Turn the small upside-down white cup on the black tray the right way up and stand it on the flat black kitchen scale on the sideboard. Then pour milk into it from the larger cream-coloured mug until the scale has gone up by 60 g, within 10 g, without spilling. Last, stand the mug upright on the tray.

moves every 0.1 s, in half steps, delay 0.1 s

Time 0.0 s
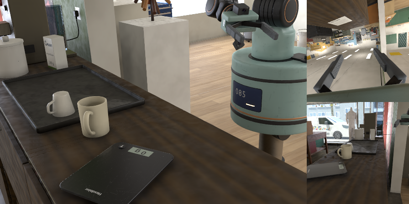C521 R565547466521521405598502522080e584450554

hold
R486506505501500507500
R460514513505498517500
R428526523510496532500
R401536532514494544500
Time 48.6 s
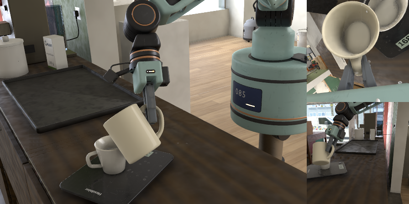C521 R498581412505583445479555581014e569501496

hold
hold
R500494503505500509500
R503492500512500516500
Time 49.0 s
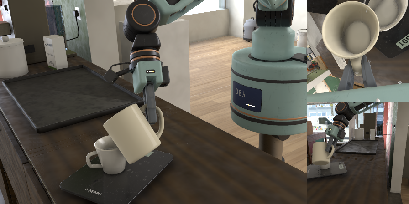C521 R497581412505584445479554581014e569501496

R509492498519500526500
R517490492523500533500
R519488491525500536500
R512482492527502535500
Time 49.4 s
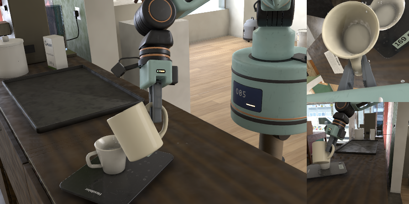C521 R500580411493589455472542586014e575501493

R506466500524502532500
R500446511520504528500e554500482
R488420525515506519500
R474402540511506515500
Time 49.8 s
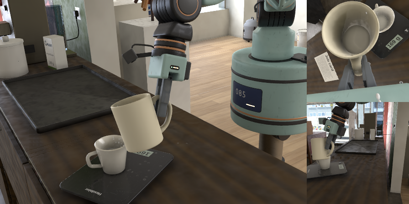C521 R500575411477592468468524592014e585502489

R461400555510508510500
R451410570508510509500
R440430585508512509500
R430448598508514509500e491474517
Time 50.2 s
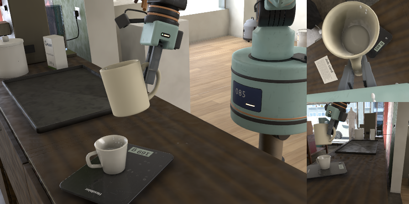C521 R494560420471592475471517594014e587497491

R424468606508516509500
R419480610508516509500
R418494611508518509500
R415500614508518509500
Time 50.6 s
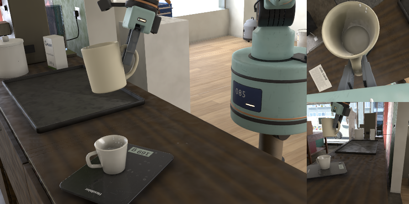C521 R481555438465592482479511597014e585493494

R415508614508518509500
R416510613508518509500e464506506
R416514613507518507500e461510508
R416514613507518507500e456512508
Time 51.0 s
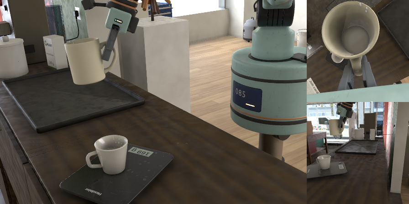C521 R468557456460591490489506599014e580492496

R416518613505516506500e451512512
R418520614505516506500
R419526613503516506500
R418536609503516506500
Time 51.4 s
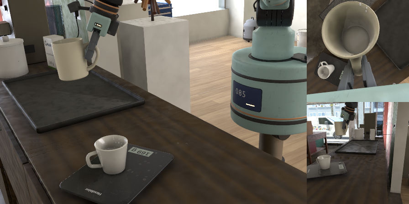C521 R454560476457590497499502600014e572494498

R422548602503516506500
R430558595501516504500e440536512
R440574585501514504500
R446588574503512503500
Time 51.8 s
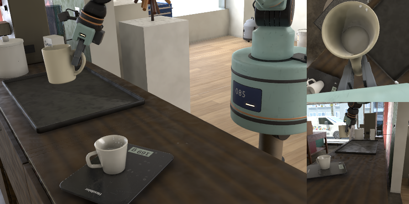C521 R441569492456590502508501600014e562498502

R452602566501510501500
R460606556501508501500
R470604544500506503500
R479594533500504503500e466554499
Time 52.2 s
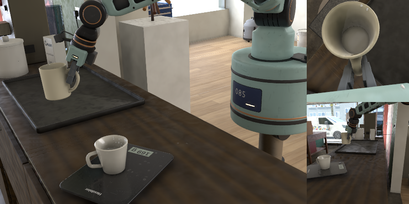C521 R433588504455589506513500599014e551509504

R486574521500504503500e475546496
R491556517
R495536510
R500526506500500500524
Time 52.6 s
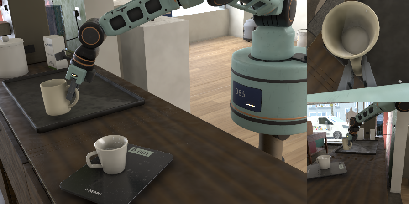C521 R431599506455589507515500599014e548514503

hold
hold
hold
hold
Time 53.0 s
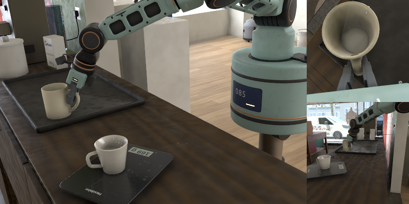C521 R431602507455589506515500599023e547516504

R500500500
hold
hold
hold
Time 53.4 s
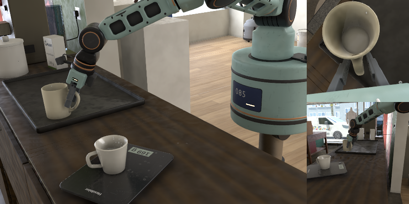C521 R431602507455589506515500599038e547516504

hold
hold
R501500499
hold
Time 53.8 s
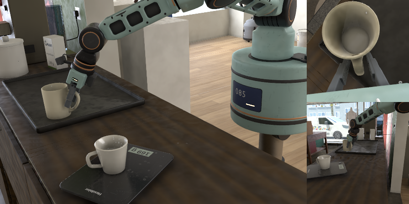C521 R431602507455589506515500599038e547516504

hold
R509482498
R517462498501500501540
R528436495501500501540
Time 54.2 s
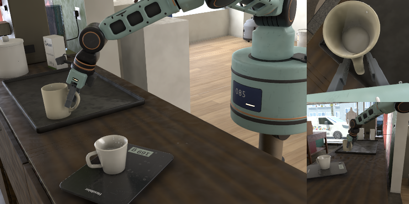C521 R431601506455589506515500599038e547516503

R540420496500500500540
R544404495500500500539
R545398496e554438494
R541402497
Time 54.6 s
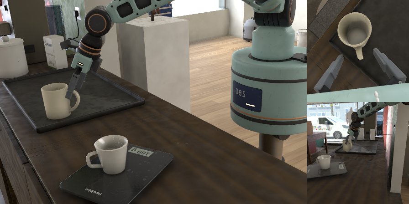C521 R437588505455589507515500599078e553507502

R536416494
R523444495
hold
R504492502
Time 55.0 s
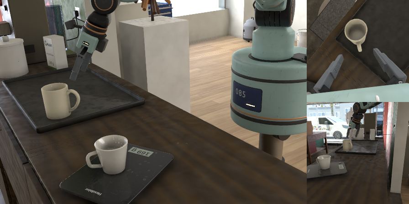C521 R443575504455589507515500599079e561499502

hold
hold
hold
hold
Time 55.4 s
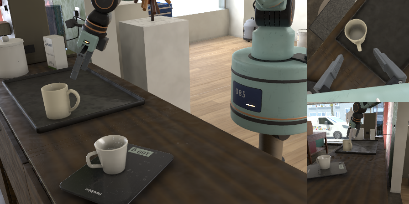C521 R443574505455589507515500599079e562498502

hold
hold
hold
hold
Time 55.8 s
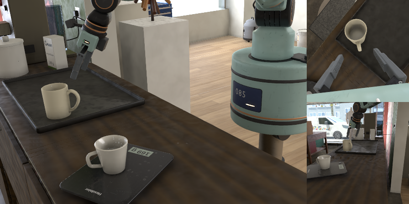C521 R443574505455589507515500599079e562498502

hold
hold
hold
hold
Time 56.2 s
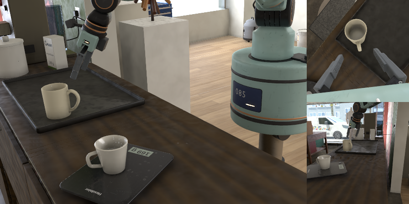C521 R443574505455589507515500599079e562498502

hold
hold
hold
hold
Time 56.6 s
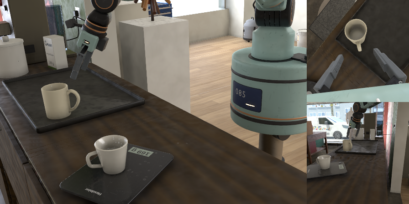C521 R443574505455589507515500599079e562498502

hold
hold
hold
hold
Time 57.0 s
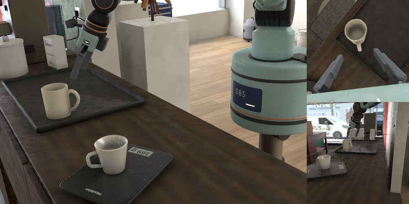C521 R443574505455589507515500599079e562498502

done
